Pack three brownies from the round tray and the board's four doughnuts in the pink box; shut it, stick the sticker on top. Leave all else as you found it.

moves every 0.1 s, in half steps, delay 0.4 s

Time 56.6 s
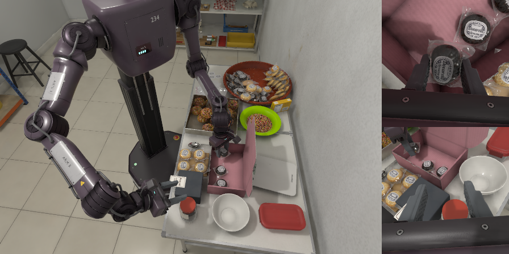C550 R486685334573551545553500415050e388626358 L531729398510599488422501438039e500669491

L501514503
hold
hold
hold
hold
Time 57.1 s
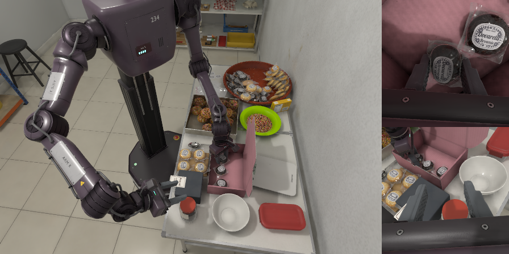C550 R486685334573551545553500415050e388625358 L531742398510599488422501438039e503668490

hold
hold
hold
hold
L499498502
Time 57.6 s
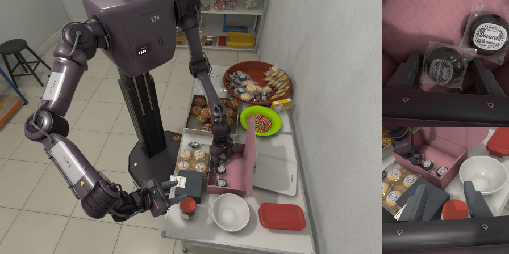C550 R486685334573551545553500415050e388625358 L531742398510599488422501438070e503668490

hold
hold
L499498502
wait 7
L499474504
L499446504
L498426506
L493416506500500500503
L489418507494506498500
L483434511489514496504
L483456513487518495500
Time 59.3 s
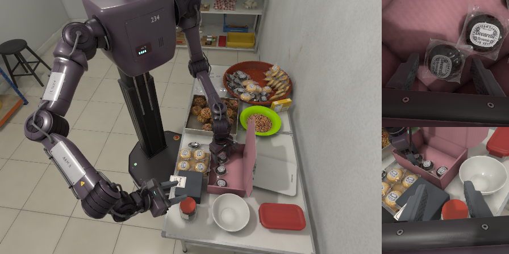C550 R486685334573551545553500415050e388625358 L531736398510599488422500438070e502668491

L483474511485520494500
L479484509482522496500
L474488512479526494504e492498550
L470488512477528492500e500494558
L470488512477530492500e512488560
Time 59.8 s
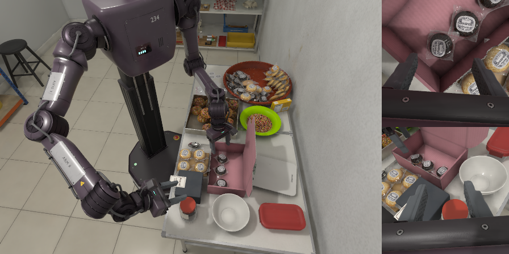C550 R486685334573551545553500415050e388625358 L528718400512598481418499443074e496669497

L472488513477528492500e535482560
L470488512477528494504e545478562
L469488514477530494500e538474559
L470488512477528494500e529474553
L472490511479524492500e535474543
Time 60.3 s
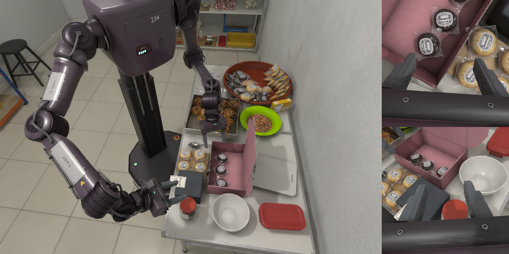C550 R486685334573551545553500415050e388626358 L521713402510591459405496468078e497668512

L479492511483520494500e541474532
L489494507491512497500e531484516
hold
hold
hold
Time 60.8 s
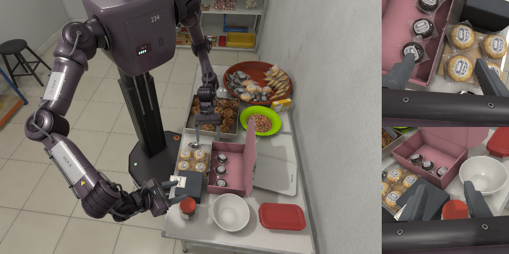C550 R486685334573551545553500415050e388626358 L512710405503579439400499494082e507660528

hold
B500495505
B501487514
B502478524
L494500498500500500500 B503469533
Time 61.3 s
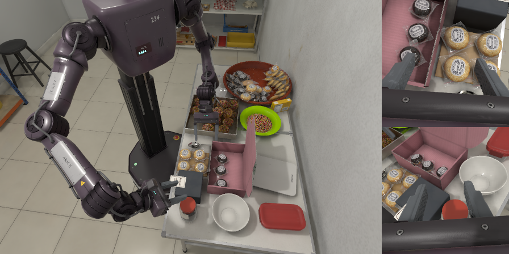C550 R486685334573551545553500415050e388626358 L511710406501577436400501499082e511658530

B504461542
L496498499 B505454549
B505448555
B506445560
B507442563
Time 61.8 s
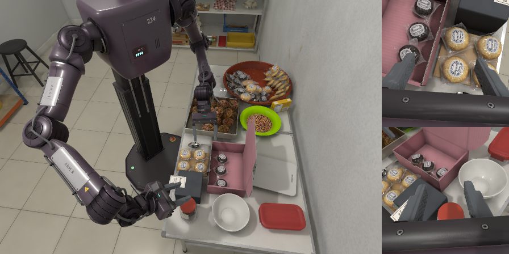C550 R489685332570552549557500418050e390626348 L510710406504577436400500494082e501658529

L499500502 B508440565
B508439566
B507441564
B507444561
B506448557
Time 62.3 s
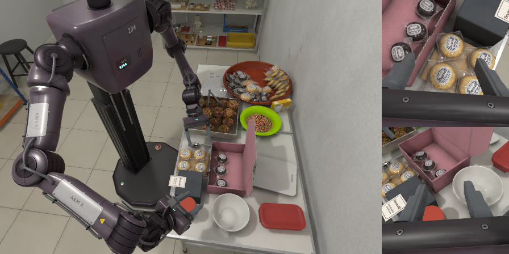C550 R498685325559551562573500431050e399626319 L504710401517577438404500474082e469658520

B505453552
B504459545
R499498504498500499500 B503466536
R499498504 B502475527
B501484518
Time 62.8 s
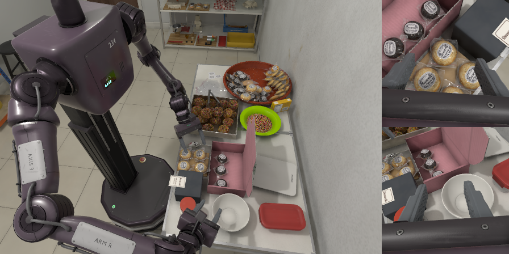C550 R512685319542551575587500451050e417626291 L499710394532577444413501451082e436658502

B501493508
hold
hold
hold
hold
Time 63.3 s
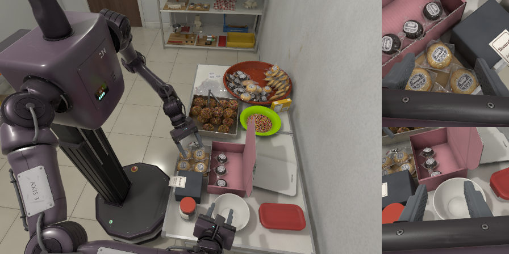C550 R520685317531551580593500464050e428626277 L496710390539577449421501439082e421658490

hold
hold
hold
hold
L504520495
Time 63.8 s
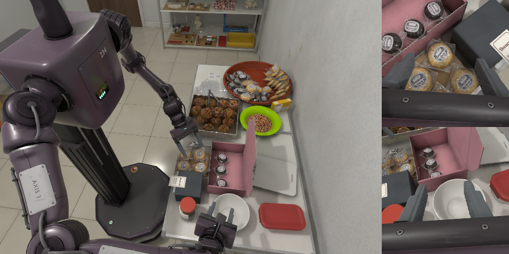C550 R521685318530552580594500465050e429626277 L497710391540577450421500438082e421658489

L511540487
L515556482500498500500e530512481
L518564479e547508488
L521562482498498499500e549506484
L523554485498498499500e534510476
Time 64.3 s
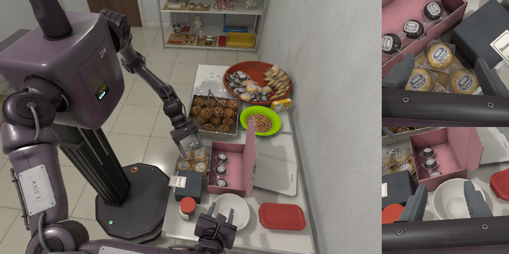C550 R521685318530552580594500465050e429626277 L497712390540577450421500438082e421659488

L521534491
L518514496
L519504501
L515502501
L508500501
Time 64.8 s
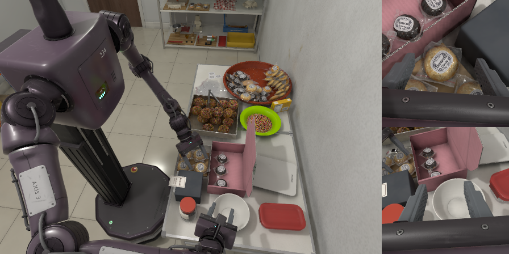C550 R521685318530552580594500465050e429626277 L503728384541577450422500437082e431661483

L504498501
hold
hold
hold
L499500502500500500509
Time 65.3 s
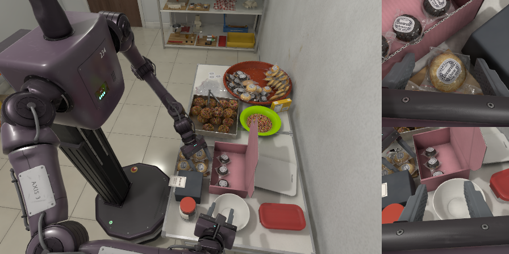C550 R521685318530552580594500465050e428626277 L507730383541576450422500437082e434662481

L494508504501500503500
L487520506505500504500
L485530507507500505500e510500495
L488532504505500504500e520498497
L496526500e518498496
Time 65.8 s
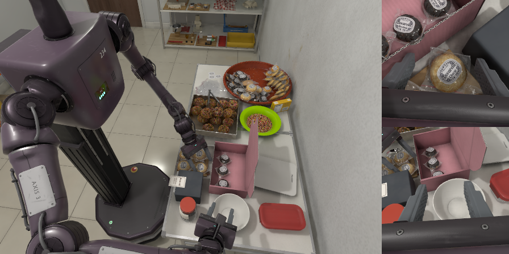C550 R521685318530552580594500465050e429626277 L507730384541577450422500437082e434662481

L500520500
L498510499
hold
hold
L498500499500500500460
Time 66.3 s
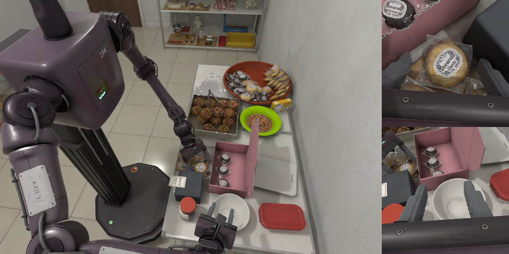C550 R521685318530552580594500465050e429626277 L505737384538580453423500437091e437662480

L498500499500500500460
L500500500500500500460
hold
hold
hold
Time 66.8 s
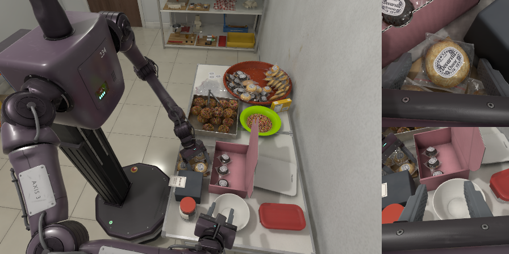C550 R521685318530552580594500465050e429626277 L505739384538580453423500437091e437662480

hold
hold
L499500502501500498467
hold
hold
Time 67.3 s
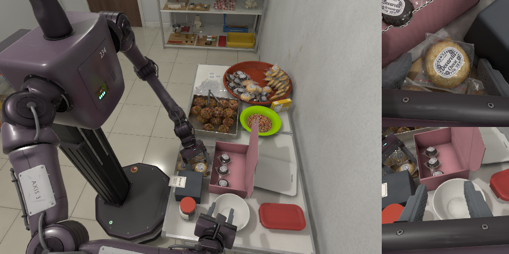C550 R521685318530552580594500465050e429626277 L505739384538580453422499437091e437662480

L497498503500500500497
hold
L499500502
hold
hold
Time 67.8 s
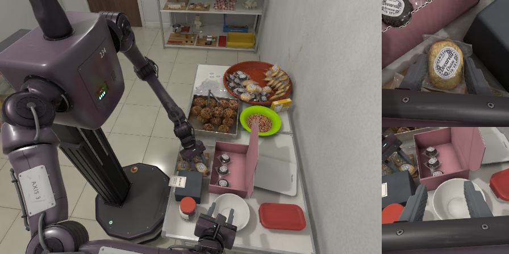C550 R521685318530552580594500465050e428626277 L505739384538580453422500437049e437662480

L496480505
L495458509500498500500
L491436512500494500500
L490422515500490500500e487490525
L501420509498486499500e487496512
L519430501498480499500
